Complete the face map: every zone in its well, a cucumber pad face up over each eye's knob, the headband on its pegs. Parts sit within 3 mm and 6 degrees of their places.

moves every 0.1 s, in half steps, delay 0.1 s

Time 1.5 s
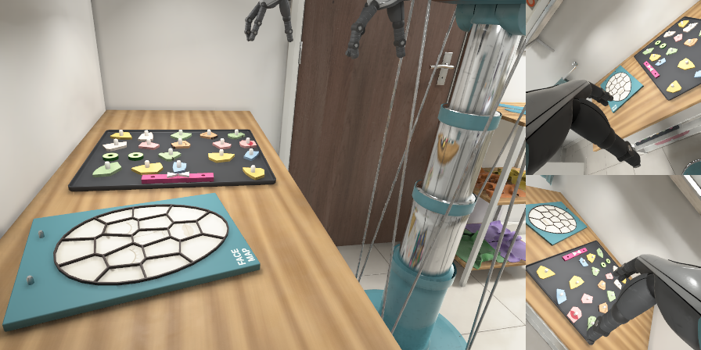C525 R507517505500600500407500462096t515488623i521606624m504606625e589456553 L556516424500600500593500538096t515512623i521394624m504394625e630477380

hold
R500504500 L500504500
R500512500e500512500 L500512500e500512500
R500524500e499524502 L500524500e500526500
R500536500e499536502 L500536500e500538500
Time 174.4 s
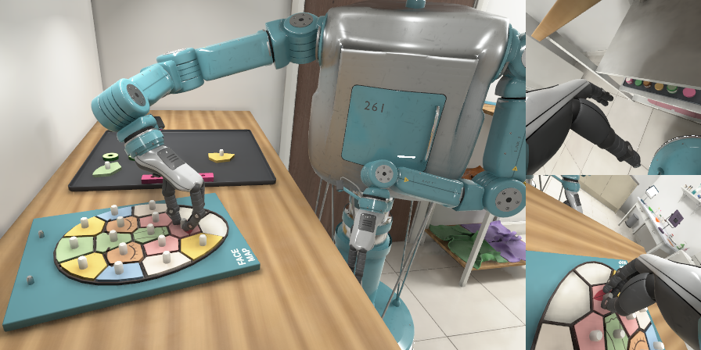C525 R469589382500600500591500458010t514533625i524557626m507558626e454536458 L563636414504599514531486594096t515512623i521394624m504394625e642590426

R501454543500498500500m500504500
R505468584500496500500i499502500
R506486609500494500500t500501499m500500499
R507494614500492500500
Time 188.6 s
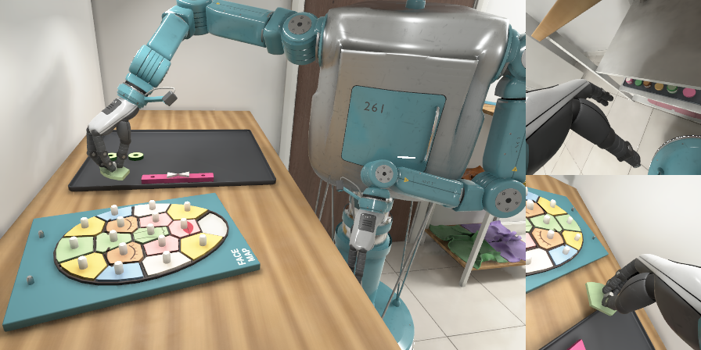C525 R425581419500600500427500432004t515537625i524555626m507557626e456504503 L563636414504599514531486594096t515512623i521394624m504394625e642590426

R535500461498438499500
R538500463500438500500
R540500464499438502500
R539500466499438502500
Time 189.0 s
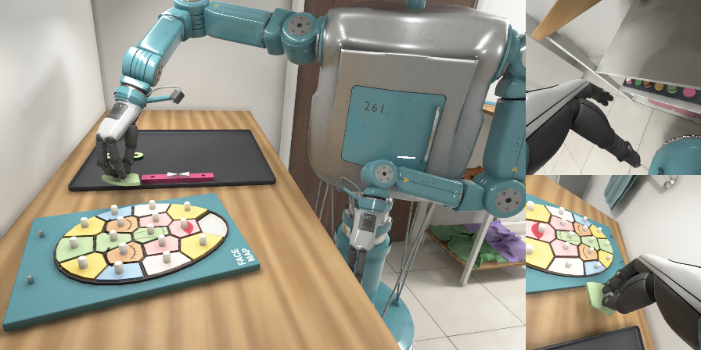C525 R433581411501600500464500407004t515537625i524555626m507557626e454506500 L563636414504599514531486594096t515512623i521394624m504394625e642590426

R541500467500436500500
R542500468500436500500
R544500469500436500500
R546500470500438500500
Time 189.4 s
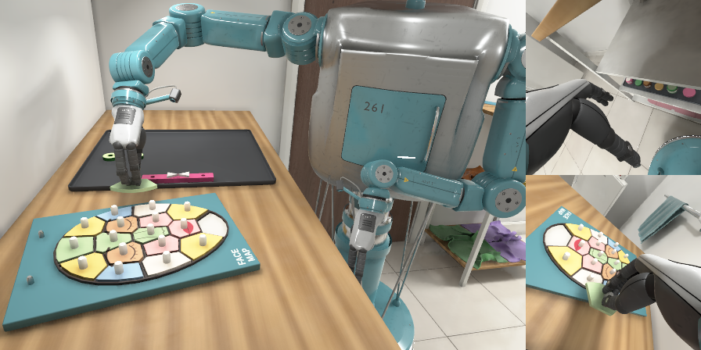C525 R441581404500600500508500400004t515537625i524555626m507557626e452513495 L563636414504599514531486594096t515512623i521394624m504394625e642590426

R546500473500438500500
R546500473499436502500
R547500475499436502500
R547500475500438500500e498536440
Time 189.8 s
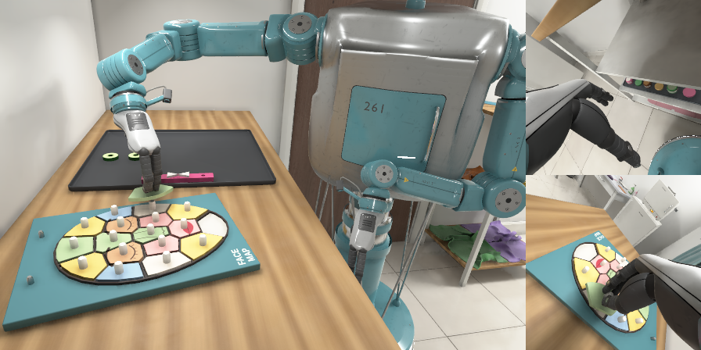C525 R451581398500600500551499414004t515537625i524555626m507557626e450522486 L563636414504599514531486594096t515512623i521394624m504394625e642590426

R548500476502438501500e502532435
R551498476500438500500e504530431
R552502479500438500500
R551502480500438500500
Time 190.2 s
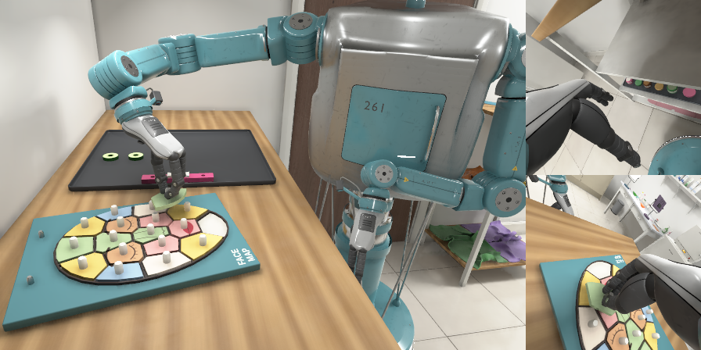C525 R461580393500600500584499445004t515537625i524555626m507557626e451529473 L563636414504599514531486594096t515512623i521394624m504394625e642590426

R552502481502438501500
R556506484502440501500
R556510484500440500500
R552516486500444500500
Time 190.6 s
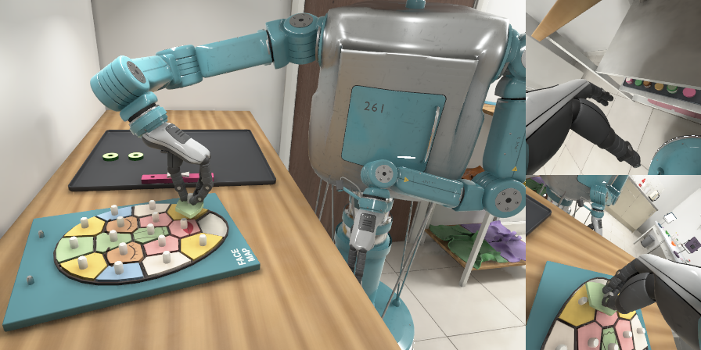C525 R472581389500600500599500487004t515537625i524555626m507557626e454535458 L563636414504599514531486594096t515512623i521394624m504394625e642590426

R540522490500456500500
R528526494500472500500
R514518497500486500500
hold
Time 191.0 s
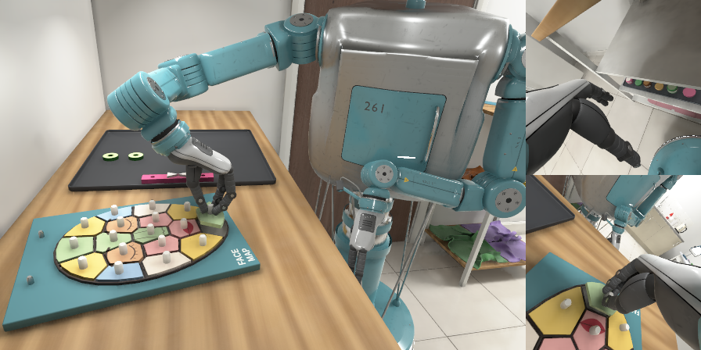C525 R481585387501600500598500520004t515537625i524555626m507557626e458538448 L563636414504599514531486594096t515512623i521394624m504394625e642590426

hold
hold
R500502500
R500506500
R499510502
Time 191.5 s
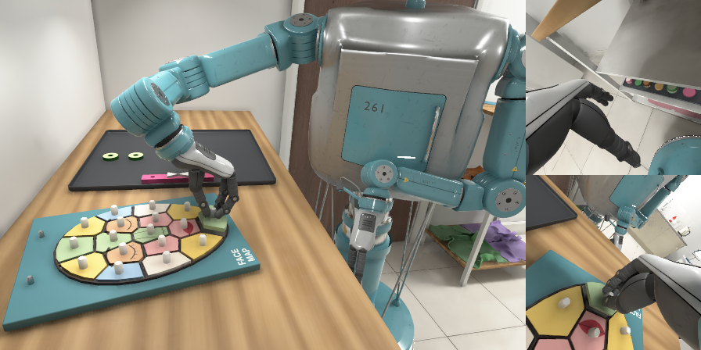C525 R482586387501600500598499522004t515537625i524555626m507557626e458539447 L563636414504599514531486594096t515512623i521394624m504394625e642590426

R499512502499500502500
R500512500
R500512500
R500510500
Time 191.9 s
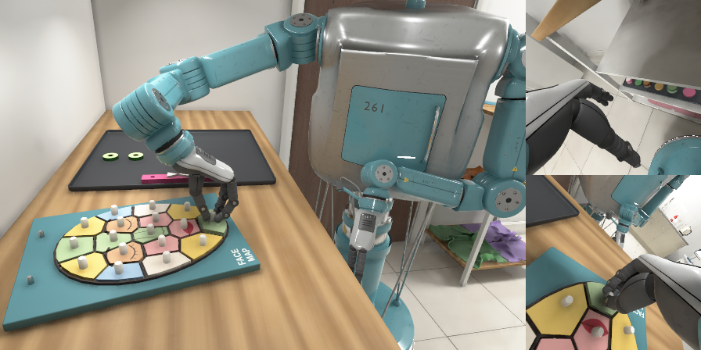C525 R481589387500600499598500522004t515537625i524555626m507557626e458539448 L563636414504599514531486594096t515512623i521394624m504394625e642590426

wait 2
R500500500t500505499i499497499
Rt500502500i500499500m500499500
Rt500499500i500501500m500501500
Ri500502500m500502500
R500498500t500498500i500502500m500502500
R500494500t500498500i500503500m500503500
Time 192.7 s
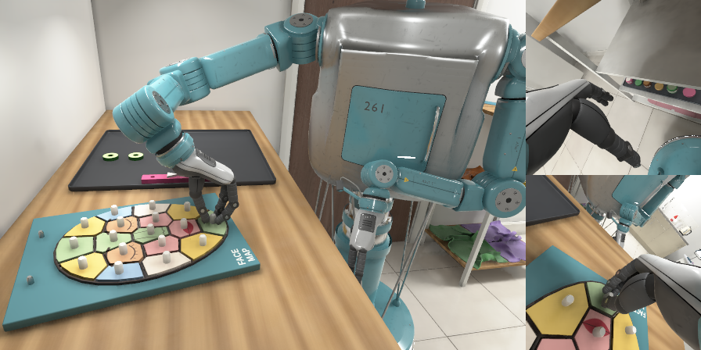C525 R481590387500600500598500522006t515535625i524555626m507558626e459540448 L563636414504599514531486594096t515512623i521394624m504394625e642590426

R500474500t500495500i500507500m500505500
R497456505i499507499e491478503
R475456531500506500500t501497499e478472534
R451468561500512500500t501501499i500501499m500499499e470472569
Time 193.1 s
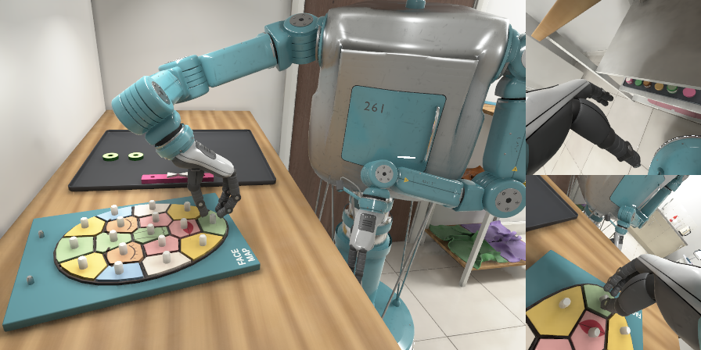C525 R481585387500600499598500522016t514531625i524561626m507562626e458538448 L563636414504599514531486594096t515512623i521394624m504394625e642590426

R438482581501514498500t501496499i500504500m500504499e469472592
R434494588501516498500t500490500i500510500m500510500
R434498588500516500500t500485500i500515500m500515500
R433500590500516500500t500488500
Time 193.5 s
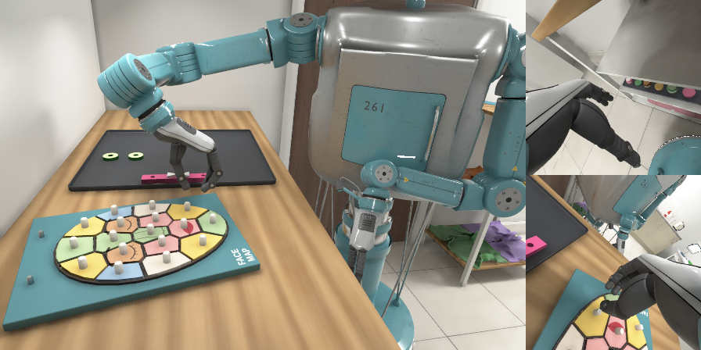C525 R470580402500600500599500512024t515527624i524567625m507567625e452532465 L563636414504599514531486594096t515512623i521394624m504394625e642590426

R433500590501516498500
R431500589501516498500
R431500589502516501500
R433500590502516501500
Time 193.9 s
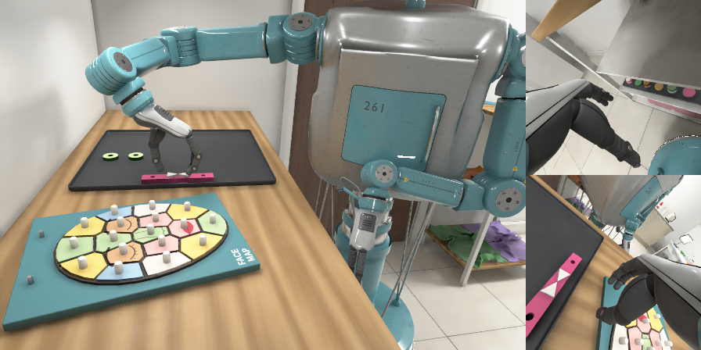C525 R456580421501600499600499500047t515516624i524578625m507578625e450523484 L563636414504599514531486594096t515512623i521394624m504394625e642590426

R434500588500516500500
R434502588500516500500
R433502590502516501500
R431500589502518501500
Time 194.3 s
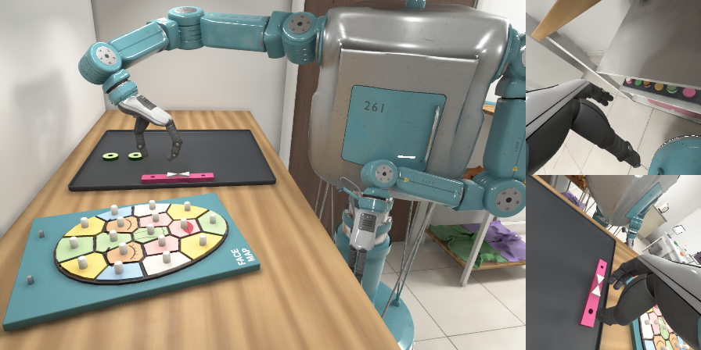C525 R442580440500600499599500488048t515516624i524578625m507578625e452513495 L563636414504599514531486594096t515512623i521394624m504394625e642590426

R431500589500518500500
R434502588500516500500
R439504584502514501500
R443508573502512501500
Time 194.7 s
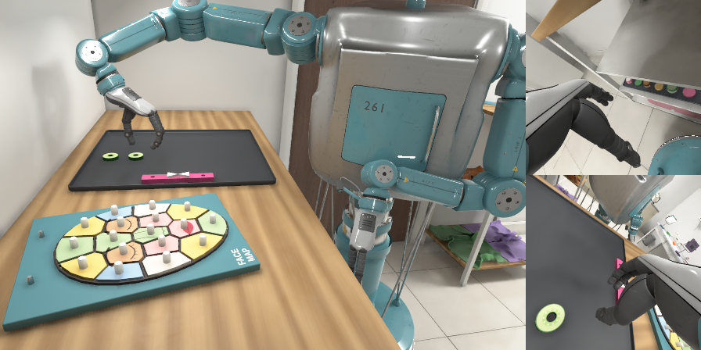C525 R427580458500600499597499476048t515516624i524578625m507578625e454507500 L563636414504599514531486594096t515512623i521394624m504394625e642590426

R458514554500510500500
R473518535502506501500
R486512517502504501500
hold
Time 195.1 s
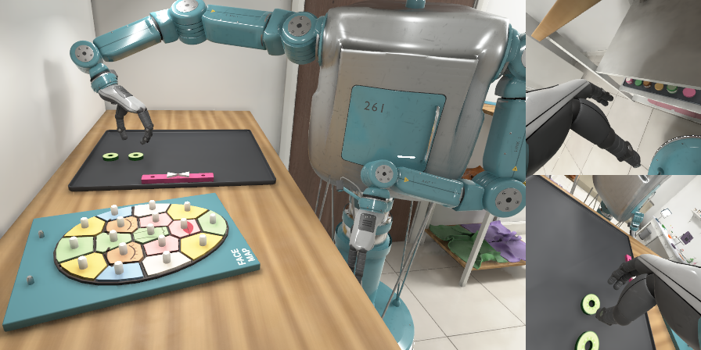C525 R418583471500600499595500469048t515516624i524578625m507578625e453510499 L563636414504599514531486594096t515512623i521394624m504394625e642590426

hold
hold
hold
R503510499
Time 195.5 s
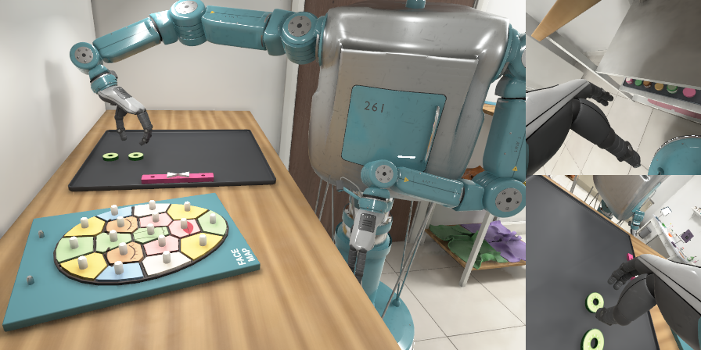C525 R418583471500600500595500468048t515516624i524578625m507578625e453510498 L563636414504599514531486594096t515512623i521394624m504394625e642590426

R503522499
R503534499
R502538501
R502536501
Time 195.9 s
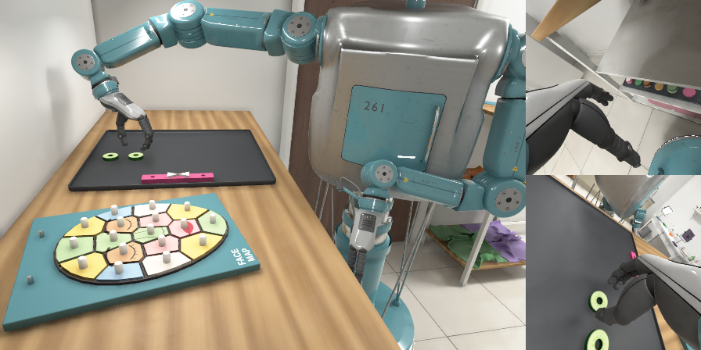C525 R418587471500600500595500468048t515516624i524578625m507578625e453512498 L563636414504599514531486594096t515512623i521394624m504394625e642590426

R500532500t500503500i500497500m500497500
R500524500t500505500i500495500m500495500
R500514500t500505500
R500506500t500504500i500495500m500495500
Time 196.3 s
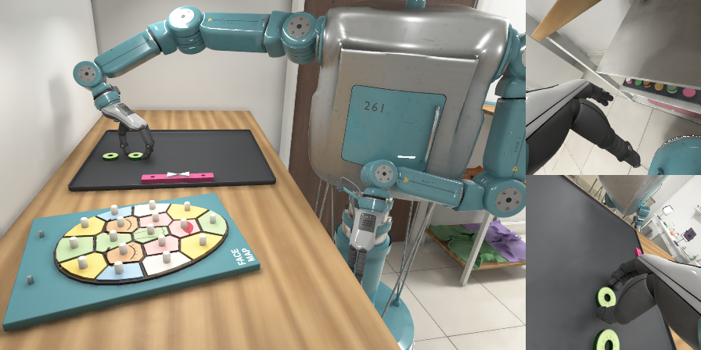C525 R418594471500600500595500468041t515519624i524575625m507574625e452515496 L563636414504599514531486594096t515512623i521394624m504394625e642590426

Rt500504500i500496500m500495500
Ri500496500m500495500
Rt500499500i500496500m499500500
Ri500496500
Rt500504500i499500500m500498500
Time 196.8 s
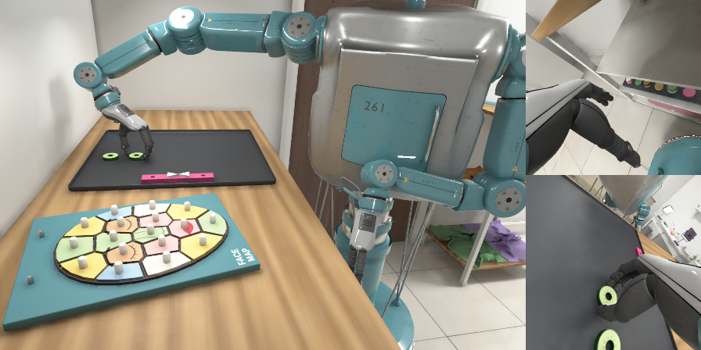C525 R418595471500600500595500468035t515520624i524570625m507571625e452516496 L563636414504599514531486594096t515512623i521394624m504394625e642590426

Rt500508499i499500500m500496499
Rt500506499m500497499
hold
R500492500i500498499
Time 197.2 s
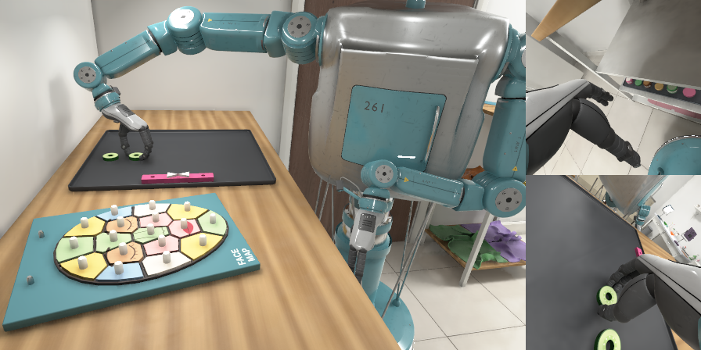C525 R418595471500600500595500468034t515522624i523570625m506570625e452516496 L563636414504599514531486594096t515512623i521394624m504394625e642590426

R499474497t500505499m500497499
R496456483500506500500
R495446459500518500500i500498500
R494452427500530500500
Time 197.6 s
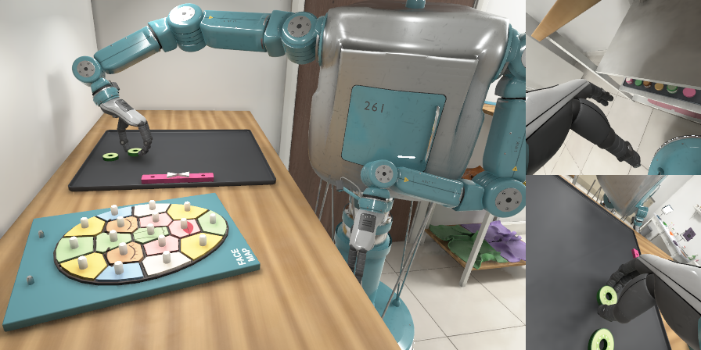C525 R418590470500600500594500467034t515521624i523570625m506570625e453513497 L563636414504599514531486594096t515512623i521394624m504394625e642590426

R493468403500540500500
R497486391498546499500
R500496386498548499500t500506500
R504498386500548500500t500506499i500497499m500496499
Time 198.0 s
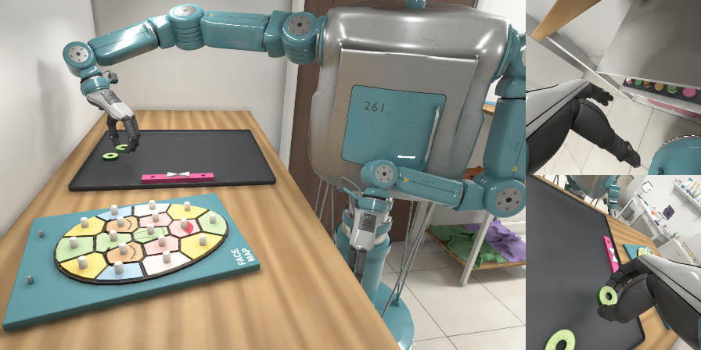C525 R417583452500600500582500443034t515522624i524570625m506570625e452514495 L563636414504599514531486594096t515512623i521394624m504394625e642590426

R510500385500550500500t500507499
R516500387498550499500
R520500387497550501500
R524500389499552502500
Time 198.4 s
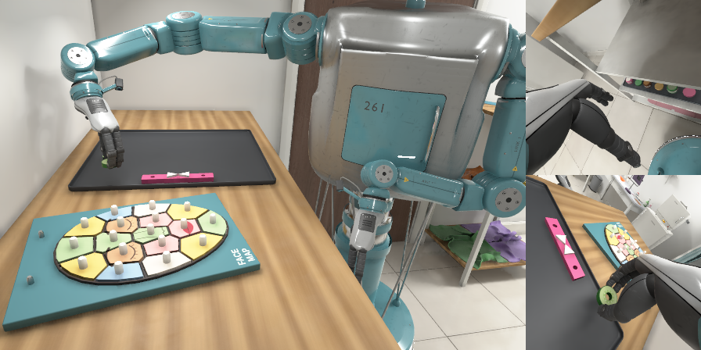C525 R419583428501600501558500418033t515522624i524570625m506570625e451517492 L563636414504599514531486594096t515512623i521394624m504394625e642590426

R530502391500552500500
R536502392500550500500
R540500393499550502500
R545500393497550501500e495518459
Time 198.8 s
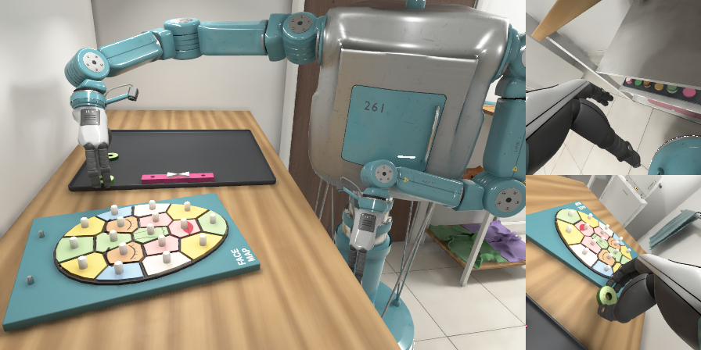C525 R424583405501600501524501403033t515522624i524570625m506570625e451521487 L563636414504599514531486594096t515512623i521394624m504394625e642590426

R551500395497550501500e496520450
R556500398498550499500
R560502403500550500500
R558500406499548502500
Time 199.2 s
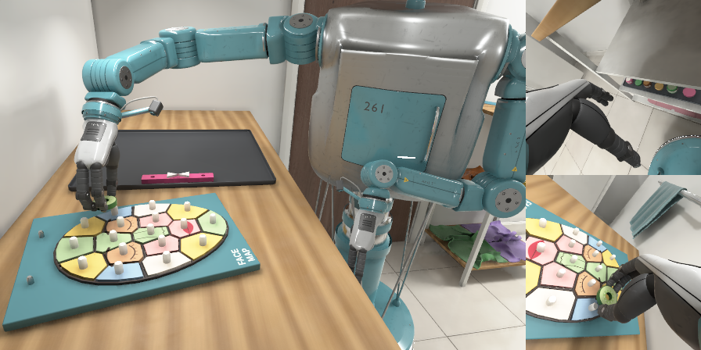C525 R433583386500600501494501400033t515522624i524570625m506570625e450525477 L563636414504599514531486594096t515512623i521394624m504394625e642590426

R558500414497546501500
R550504430497538501500
R537506450500526500500
R521506471500516500500
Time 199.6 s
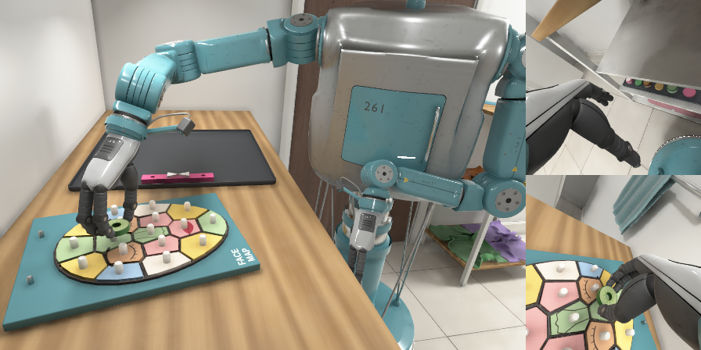C525 R446583366500600500459500409033t515522624i524570625m506570625e452532461 L563636414504599514531486594096t515512623i521394624m504394625e642590426

R509504489
hold
hold
hold
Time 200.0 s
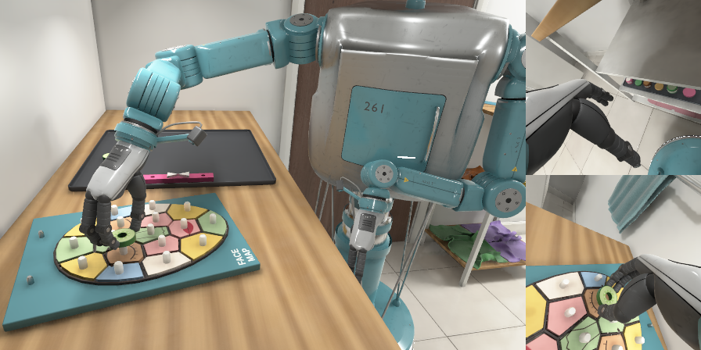C525 R449584362500600500452500412033t515522624i524570625m506570625e454534456 L563636414504599514531486594096t515512623i521394624m504394625e642590426

hold
R498504499
R498508499
R501512498
R501512498t501507499
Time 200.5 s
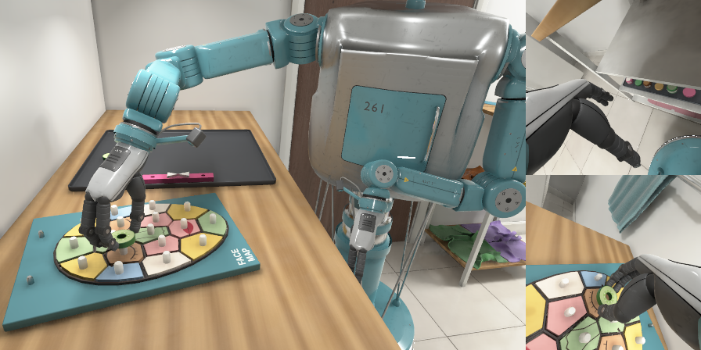C525 R449585362500600500453500412033t515522624i524570625m506570625e454534456 L563636414504599514531486594096t515512623i521394624m504394625e642590426

R500512500
R500512500
R500510500
R500510500
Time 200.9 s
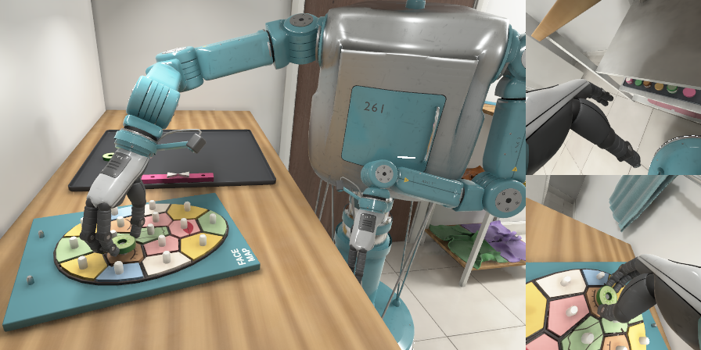C525 R449587362500600500453500412033t516522624i524570625m506570625e454535456 L563636414504599514531486594096t515512623i521394624m504394625e642590426

R500510500
R500510500
R500506500
hold
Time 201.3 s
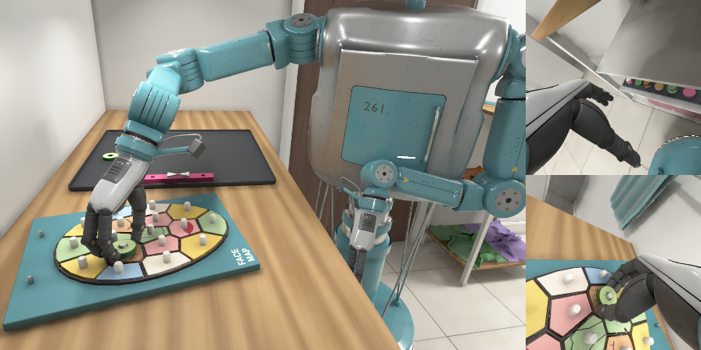C525 R449589362500600500453500412033t516522624i524570625m506570625e454536456 L563636414504599514531486594096t515512623i521394624m504394625e642590426

hold
Rt501505499i500498500m500497500
Rt500502500i500499500m500499500
R500498500t500499500i500501500m500501500
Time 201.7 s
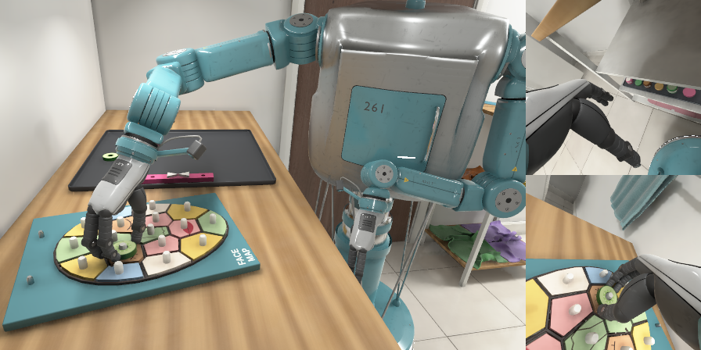C525 R449590362500600500453500412033t516522624i524570625m506570625e454536456 L563636414504599514531486594096t515512623i521394624m504394625e642590426

Ri500501500
Rt500498500i500502500m500502500
R500494500t500498500i500503500m500503500
R500474500t500497500
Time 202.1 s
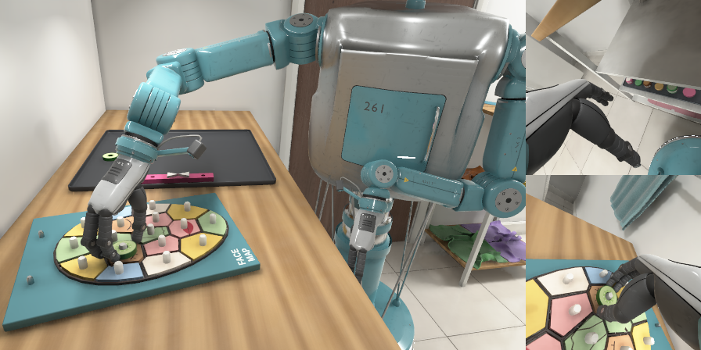C525 R449589362500600500453500412037t516520624i524572625m506572625e454536456 L563636414504599514531486594096t515512623i521394624m504394625e642590426

R497456505500502500500t500498500i500502500m500503500
R483456537500510500500i500502500
R469470570500520500500t500499500i500503500m500503500
R458484594500526500500t500498500i500504500m500503500
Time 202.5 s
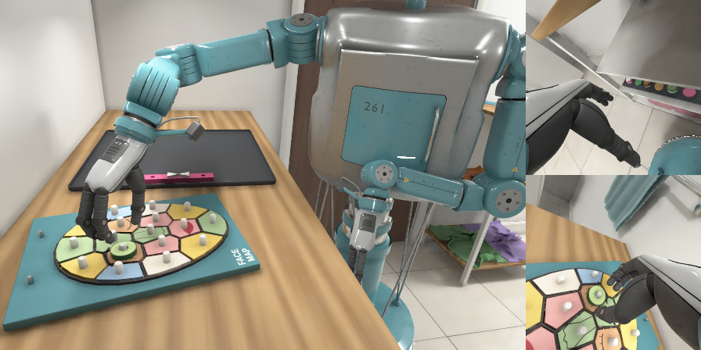C525 R447582367500600500448500414042t516518624i524575625m506575625e453533459 L563636414504599514531486594096t515512623i521394624m504394625e642590426

R455492599500528500500m500503500
R454498601500528500500
R454500601501528498500
R456502602501530498500
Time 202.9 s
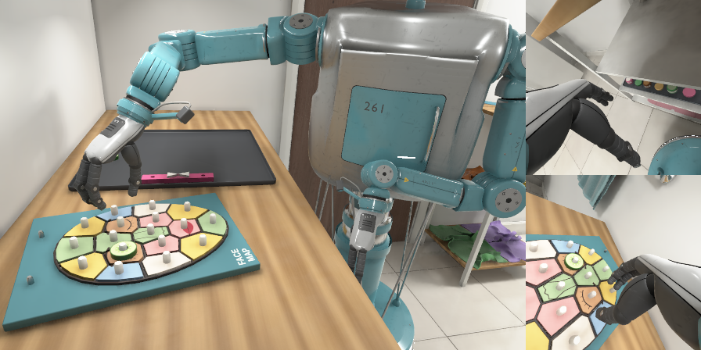C525 R438580387500600499432499426047t516516624i524578625m506578626e450526477 L563636414504599514531486594096t515512623i521394624m504394625e642590426

R456500602500530500500
R454500601502528501500
R454500601503528499500
R454502601501528498500
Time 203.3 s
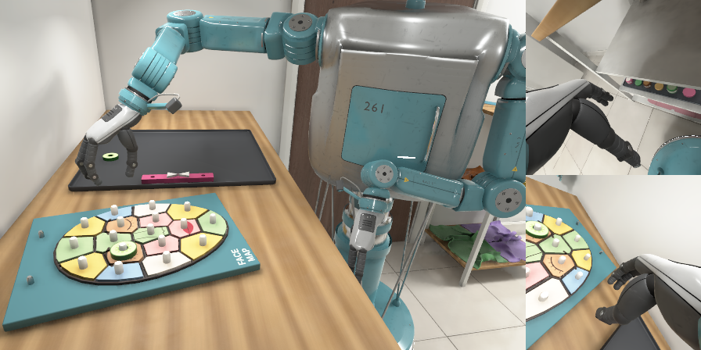C525 R428580409500600500418499442047t516516624i524578625m506578626e452515493 L563636414504599514531486594096t515512623i521394624m504394625e642590426

R454500601500528500500e524454558
R456500602500528500500
R454500601500530500500
R454502601501530498500
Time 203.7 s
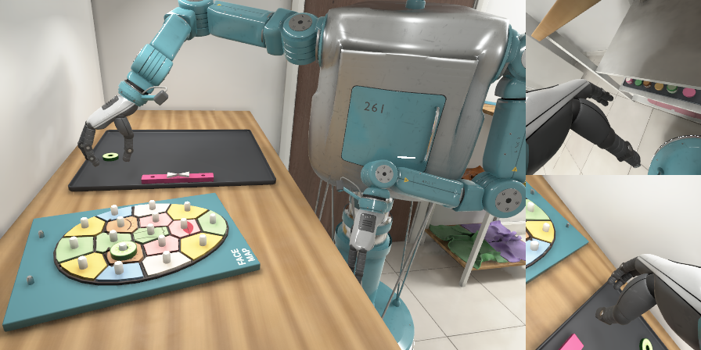C525 R419580430500600499408500460047t516516624i524578625m506578626e457505505 L563636414504599514531486594096t515512623i521394624m504394625e642590426

R454500601501528498500
R454500601502528501500
R455500599502528501500
R458504594500528500500
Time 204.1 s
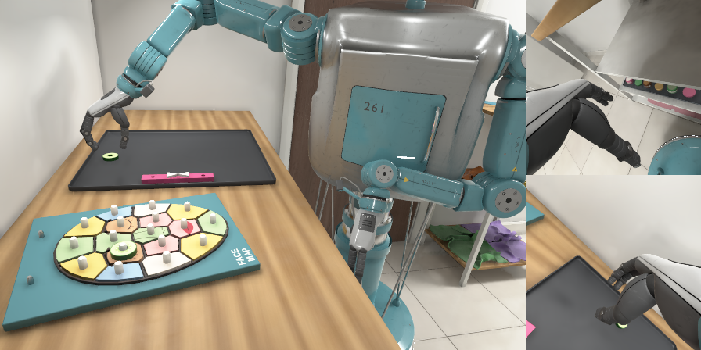C525 R409580451500600500402500480047t516516624i524578625m506578626e462497513 L563636414504599514531486594096t515512623i521394624m504394625e642590426

R462508585500524500500
R472514563500518500500
R481516540502512501500
R493512519
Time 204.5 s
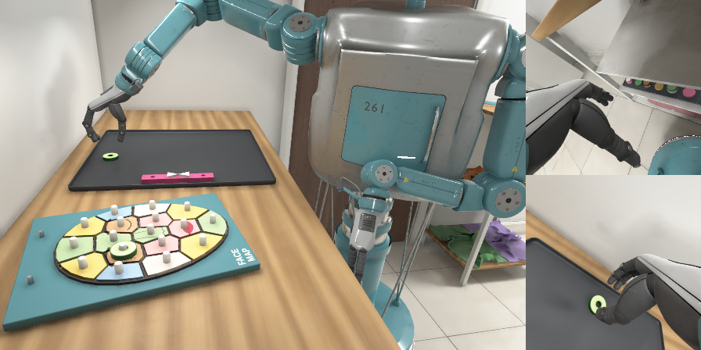C525 R402582467500600499400500496047t516516624i524578625m506578626e466494516 L563636414504599514531486594096t515512623i521394624m504394625e642590426

hold
R500500500
hold
hold
R498512499
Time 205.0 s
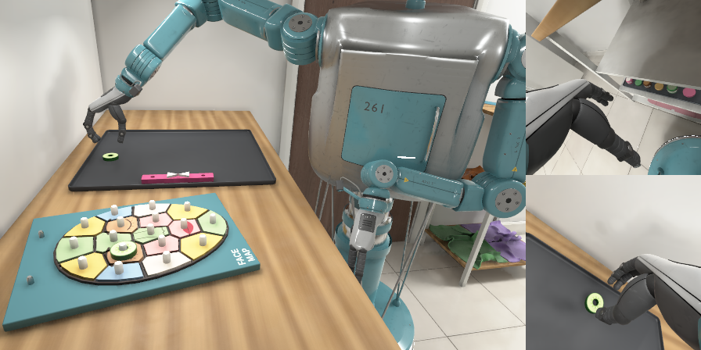C525 R402583469500600500400500497047t516516624i524578625m506578626e466495516 L563636414504599514531486594096t515512623i521394624m504394625e642590426

R498524499
R497534498
R499536497
R499536497
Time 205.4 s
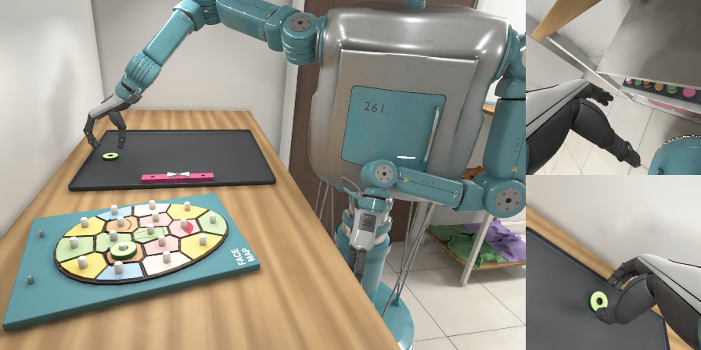C525 R401587468500600500400500497047t516516624i524578625m506578626e464497515 L563636414504599514531486594096t515512623i521394624m504394625e642590426

R500532500t500504500i500497500m500497500
R500524500t500506500i500495500m500495500
R500514500m500495500
R500506500t499505500i500496500m500495500
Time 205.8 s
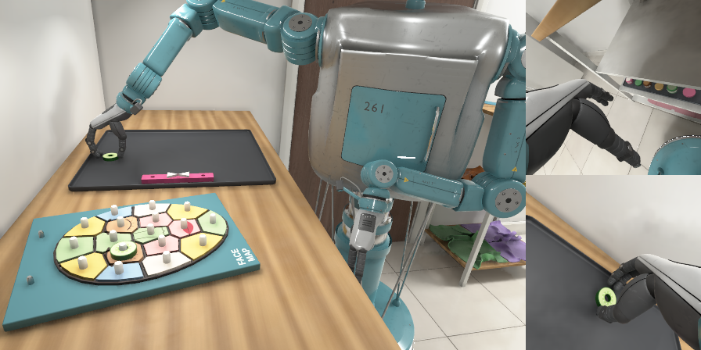C525 R401594468500600500400500497040t516520625i524575625m506575626e462500513 L563636414504599514531486594096t515512623i521394624m504394625e642590426

Rt499504500i500496500m500495500
Rt499504500i500496500m500495500
Rt500502500i500496501m500499500
Rt500500499i500496500
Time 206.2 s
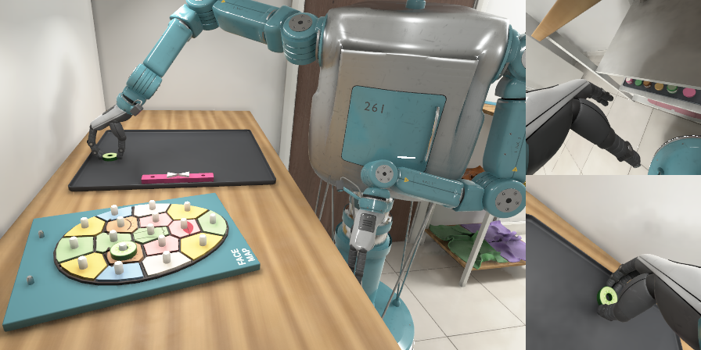C525 R401595468500600500400500497034t515522625i524570625m506570626e462500513 L563636414504599514531486594096t515512623i521394624m504394625e642590426

Ri500495500
Rt500505499i499498499m500497499
Rt500510499i499498499m500495499
Rt500508499i499499499m500497499
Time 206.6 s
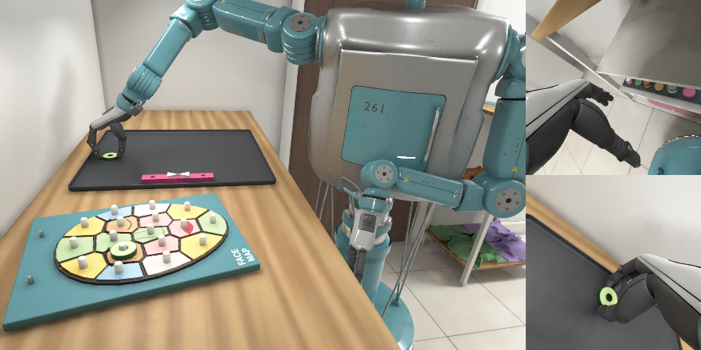C525 R401595468500600500400500497033t515521624i524568625m506570625e462500513 L563636414504599514531486594096t515512623i521394624m504394625e642590426

R500492500
R500478500m500497499
R505460489500498500500i500497500
R513446468500492500500e511484512
